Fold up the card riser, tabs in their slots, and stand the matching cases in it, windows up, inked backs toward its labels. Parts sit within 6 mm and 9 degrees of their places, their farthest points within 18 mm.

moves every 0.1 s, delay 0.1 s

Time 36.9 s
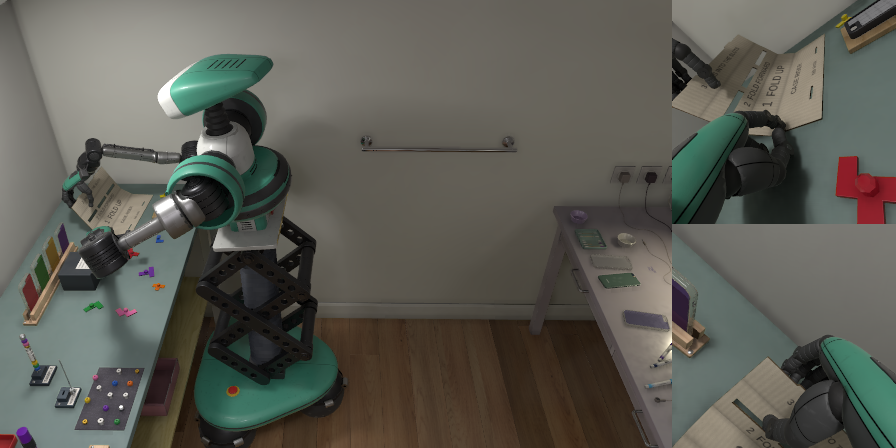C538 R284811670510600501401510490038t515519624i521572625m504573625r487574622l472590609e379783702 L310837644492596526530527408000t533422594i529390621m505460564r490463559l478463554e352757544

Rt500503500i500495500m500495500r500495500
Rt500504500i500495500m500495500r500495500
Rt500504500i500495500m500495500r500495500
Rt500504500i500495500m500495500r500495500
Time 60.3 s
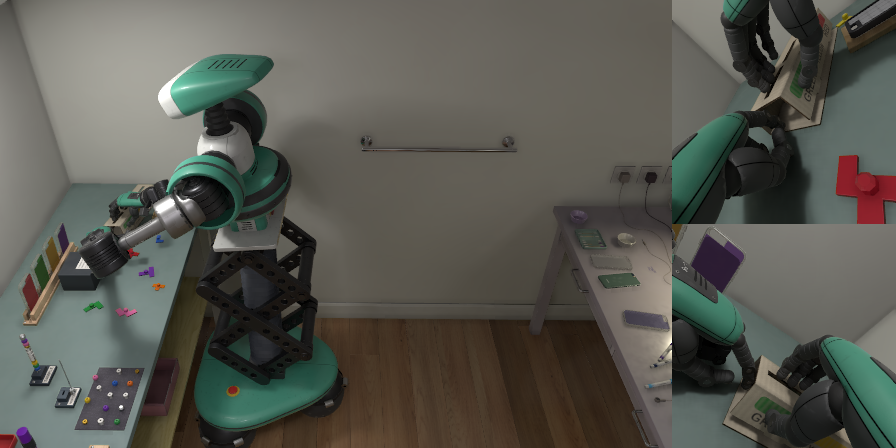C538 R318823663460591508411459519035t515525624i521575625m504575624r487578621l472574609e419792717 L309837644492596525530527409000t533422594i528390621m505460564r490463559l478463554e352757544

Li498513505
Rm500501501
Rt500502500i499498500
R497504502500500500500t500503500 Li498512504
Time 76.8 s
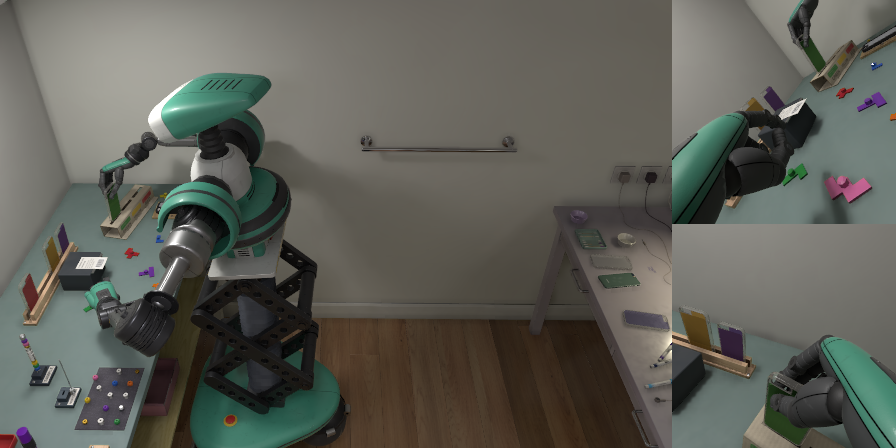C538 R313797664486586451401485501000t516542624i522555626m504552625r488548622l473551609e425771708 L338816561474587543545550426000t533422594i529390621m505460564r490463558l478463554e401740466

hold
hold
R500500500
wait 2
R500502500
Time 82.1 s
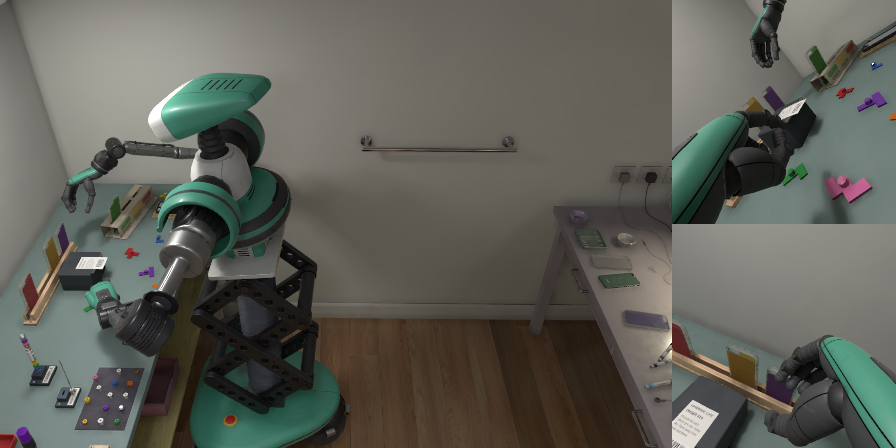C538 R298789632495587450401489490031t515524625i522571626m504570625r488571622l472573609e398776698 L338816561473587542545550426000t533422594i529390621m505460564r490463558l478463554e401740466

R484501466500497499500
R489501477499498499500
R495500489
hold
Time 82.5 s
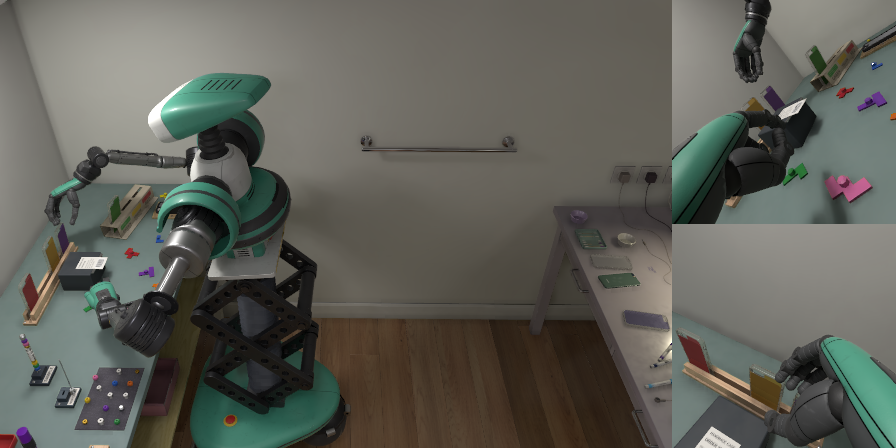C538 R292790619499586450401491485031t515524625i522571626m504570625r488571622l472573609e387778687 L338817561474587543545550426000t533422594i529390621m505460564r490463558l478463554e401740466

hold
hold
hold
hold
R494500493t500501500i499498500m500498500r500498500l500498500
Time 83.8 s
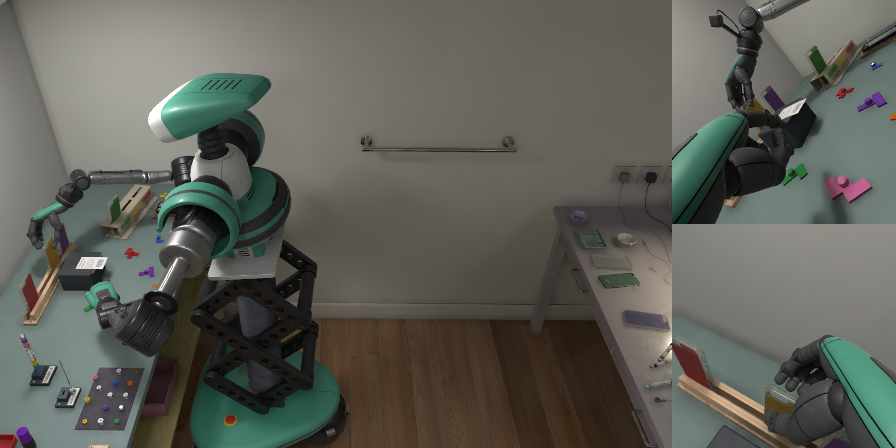C538 R280803606500586450402491485029t515525625i521568626m504568625r488569622l472571609e378780674 L338816561474587543545550426000t533422594i529390621m505460564r490463558l478463554e401740466

R500511499
hold
hold
hold
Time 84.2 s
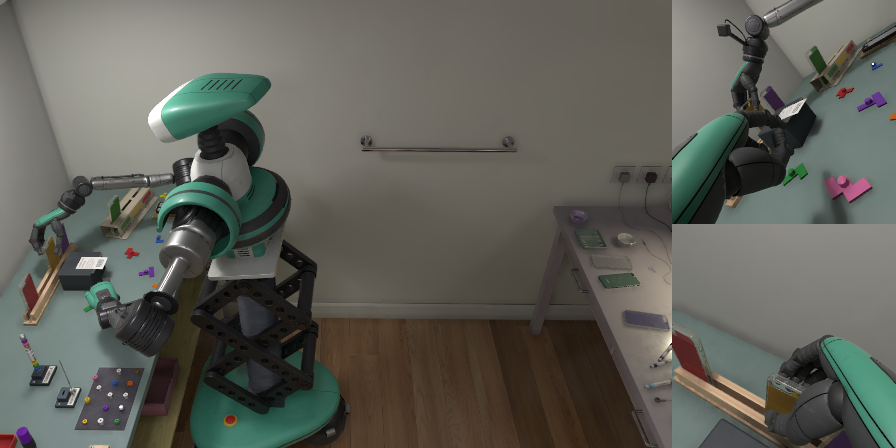C538 R281807605499586450402490485029t515525625i521568626m504568625r488569622l472571609e379781673 L338816561474587543545550426000t533422594i529390621m505460564r490463558l478463554e401740466

Rt500506500i500494500m500495500r500495500l500495500
hold
Rt500506500i500494500m500495500r500495500l500495500
Rt500506500i500494500m500495500r500495500l500494500
Rt500506500i500494500m500495500r500495500l500494500
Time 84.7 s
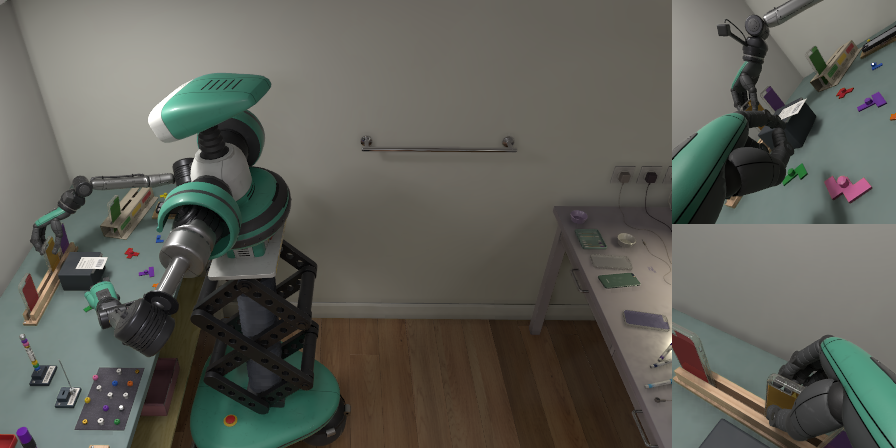C538 R281807605499586450402490485018t515530625i521563626m504564625r488564622l472566609e379781673 L338816561474587543545550426000t533422594i529390621m505460564r490463558l478463554e401740466

Rt500506500i500493500m500495500r500495500l500494500
Rt500506500i500493500m500495500r500495500l500494500
Rt500506500i500494500m500495500r500495500l500494500
Rt500506499m500495500r500494500l500494500
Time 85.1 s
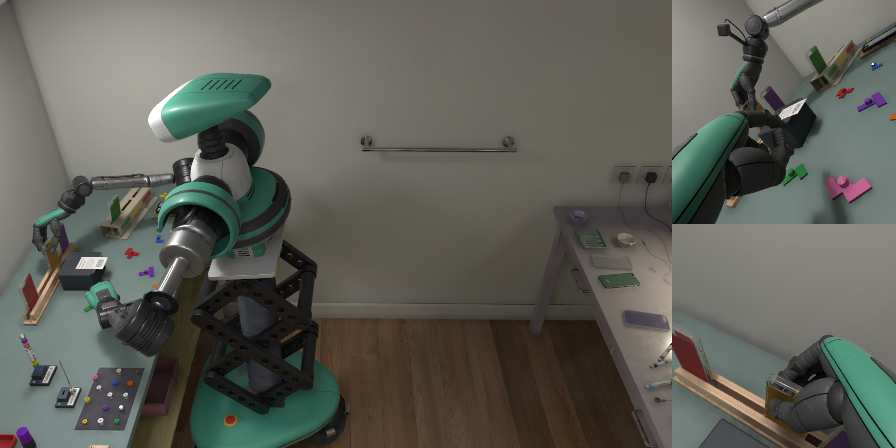C538 R281807605499586450402490485003t515538625i521555626m504557625r488558622l472558610e379781673 L338816561474587543545550426000t533422594i529390621m505460564r490463558l478463554e401740466

Rt500502499m500495500r500495500
Rt500509497i499493498m500499499r500493500l500495500
Rt501515494i499490496m500499498
Rt502520492i499488495m500499498
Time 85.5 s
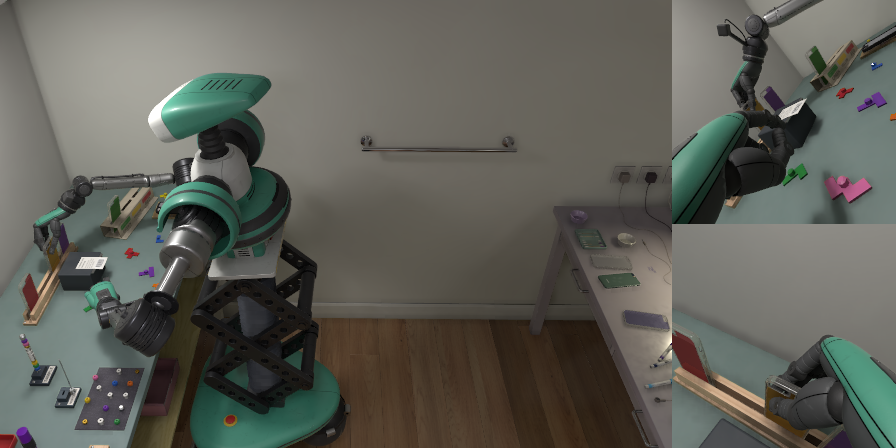C538 R281807605500586450402491485000t515539625i521553626m504552625r488551622l472552610e379781673 L338816561474587543545550426000t533422594i529390621m505460564r490463558l478463554e401740466

Rl501498499
Ri498488495r500497498
Rt501518493
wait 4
R500497501
R500492501
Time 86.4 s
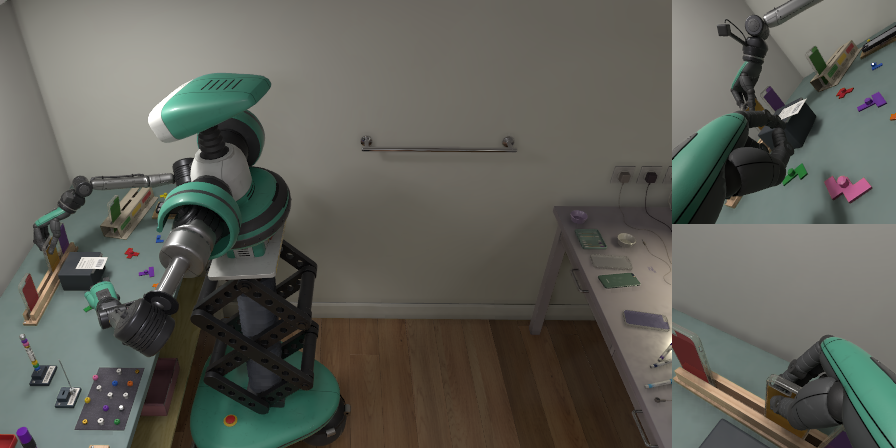C538 R281807605500586450402490485000t515541624i521553626m504551624r487548621l473550609e379781673 L338816561474587543545550426000t533422594i529390621m505460564r490463558l478463554e401740466

R501483500
R501472500l499499500
R504463503
R511458508
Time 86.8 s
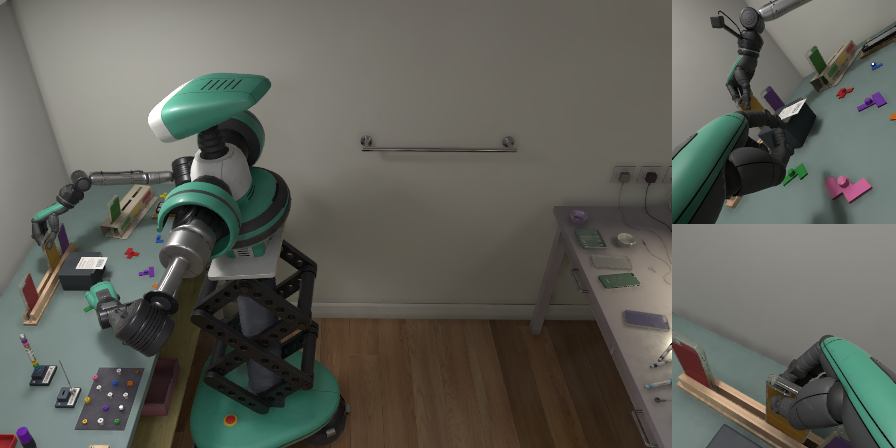C538 R281800605499586450402490485000t515541624i521553626m504551624r487547621l472550609e378780674 L338816561474587543545550426000t533422594i529390621m505460564r490463558l478463554e401740466

R520466519
R528483532501501500500
R528497544501502500500
R521501552500503501500
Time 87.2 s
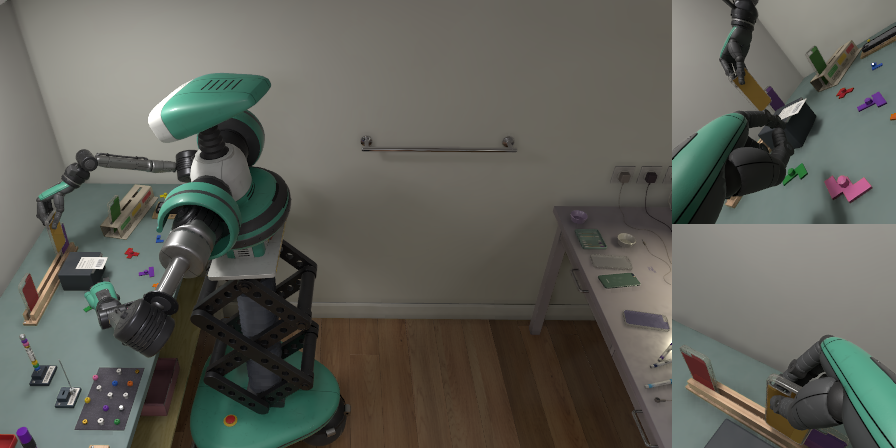C538 R288787613498587450401490486000t515541624i521553626m504551624r487547621l472550610e382778682 L338817561474586543545550426000t533422594i529390621m505460564r490463558l478463554e401740466

R514501555500504501500
R511501555500504501500
R511501555500504501500e530487529
R511500555500505501500
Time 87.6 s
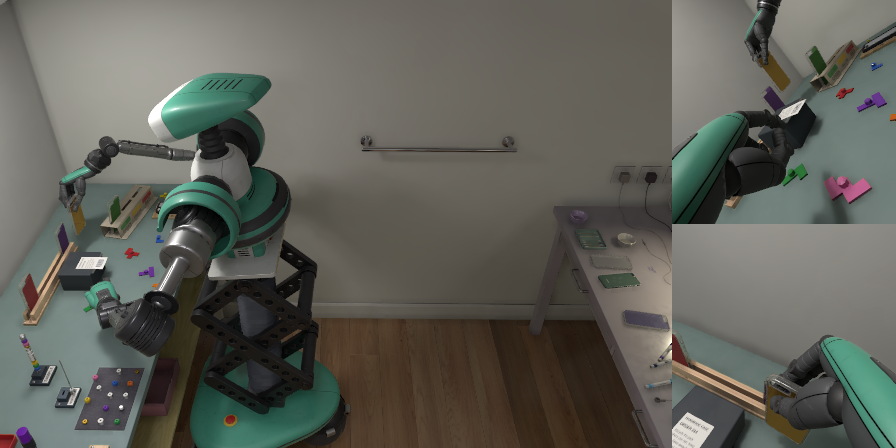C538 R295787636494587450401488492000t515541624i521553626m504551624r487547621l472550610e396777696 L338816561474587543545550426000t533422594i529390621m505460564r490463558l478463554e401740466

R512500555500505501500
R512500555500504501500t500518493i499487495m500499499r501499500l500499499
R512500554500504501500
R514500553501504501500
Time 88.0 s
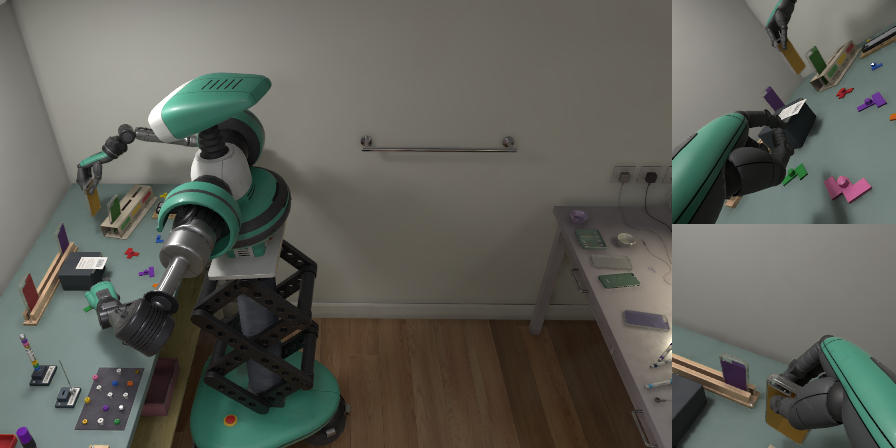C538 R300788660489586451401487499000t515541624i521553626m504551623r487547621l472550609e409770706 L338816561474587543545550426000t533422594i529390621m505460564r490463558l478463554e401740466

R523501546501503500500
R534501536500502500500
R533506524
R522516513
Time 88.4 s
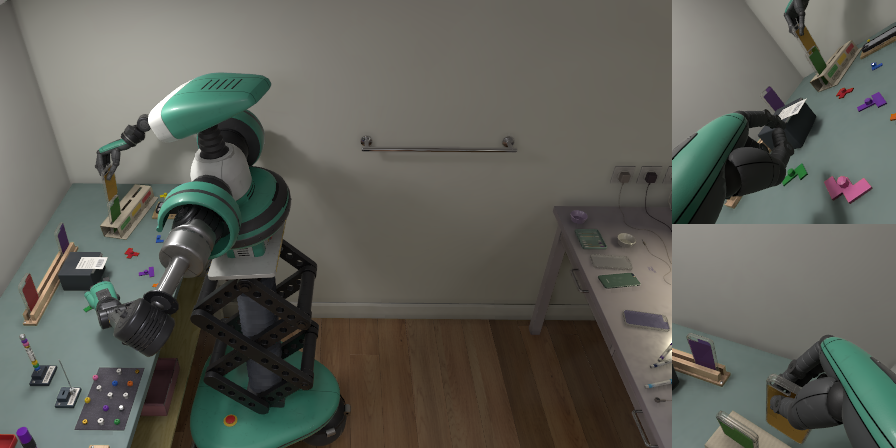C538 R310788680485586452401485504000t515541624i521553626m504551623r488547622l472550609e424765712 L338817561474587543545550426000t533422594i529390621m505460564r490463558l478463554e401740466

R510520506
R502517502
R500510500
hold
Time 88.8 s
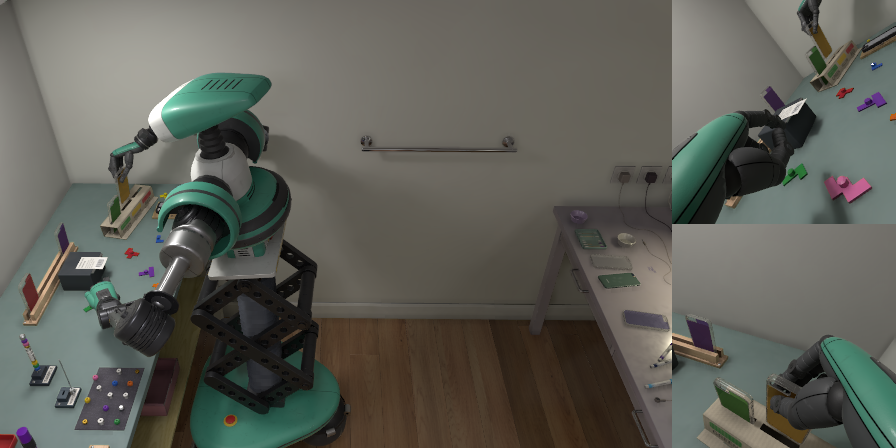C538 R316795684485586452401485504000t515541624i521553626m504551623r488547622l472550609e431768710 L338816561474587543545550426000t533422594i529390621m505460564r490463558l478463554e401740466

hold
R500500500
hold
hold
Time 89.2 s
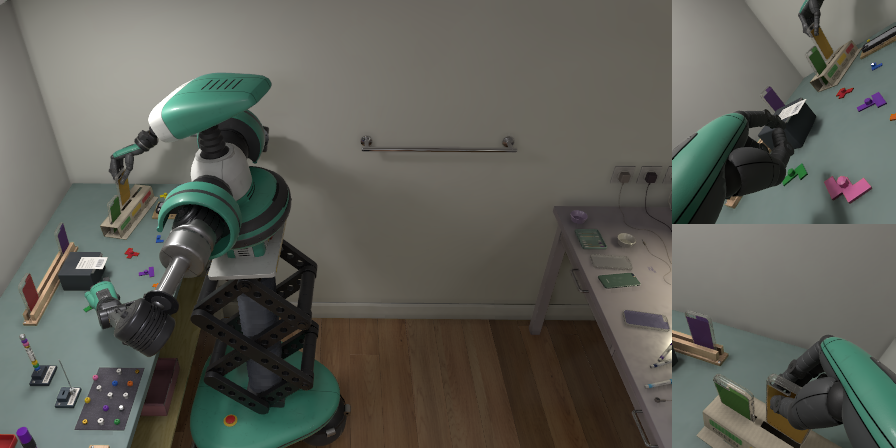C538 R316796684486586452401486504000t515541624i521553626m504551623r488547622l472550609e431768709 L338816561473587543545550426000t533422594i529390621m505460564r490463558l478463554e401740466

R500500500499499499500
R500500500498498498500
R500500500498498497500
R500500500498498498500
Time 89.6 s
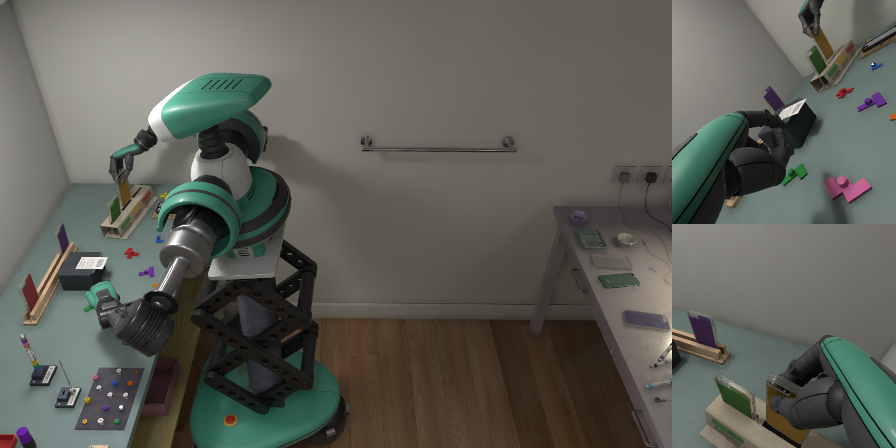C538 R316796684488586450401488502000t515541624i521553626m504551623r488547622l472550609e430768710 L338816561473587543545550426000t533422594i529390621m505460564r490463558l478463554e401740466

R500503501498499498500
R500504500
R500504500
R500504500
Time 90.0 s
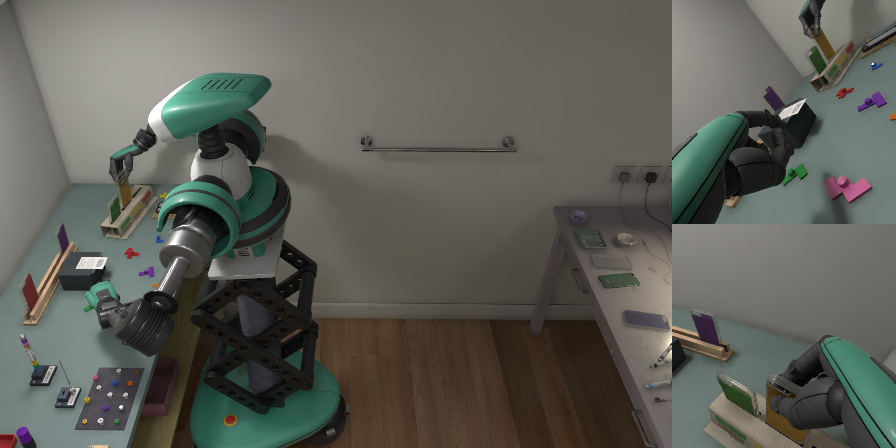C538 R316797684491585448400490501000t515541624i521553626m504551623r488547622l472550609e428768710 L338816561474587543545550426000t533422594i529390621m505460564r490463558l478463554e401740466

hold
R500501500
hold
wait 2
R500503500
